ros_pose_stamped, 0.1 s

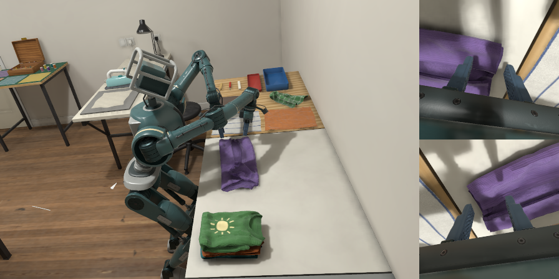R 447 127 69, -24 -10 -97, -1 -99 11, 52. L 322 135 63, 10 -9 -99, 1 100 -9, 51. Base. Camera 475 -1387 950, -13 85 -51, 99 6 -14
right_pose: {position: {x: 0.4467, y: 0.1269, z: 0.0692}, orientation: {x: 0.991, y: -0.011, z: -0.121, w: 0.052}}
right_gripper: {position: 0.0522}
left_pose: {position: {x: 0.3223, y: 0.1347, z: 0.0628}, orientation: {x: 0.000, y: 0.998, z: -0.047, w: 0.051}}
left_gripper: {position: 0.0514}
base: {forward: 0.0000, left: 0.0000, turn_left: 0.000}

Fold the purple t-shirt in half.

right_pose: {position: {x: 0.4467, y: 0.1368, z: 0.0652}, orientation: {x: 0.991, y: 0.012, z: -0.126, w: 0.052}}
left_pose: {position: {x: 0.3223, y: 0.1348, z: 0.0608}, orientation: {x: -0.026, y: 0.997, z: -0.051, w: 0.050}}
left_gripper: {position: 0.0544}
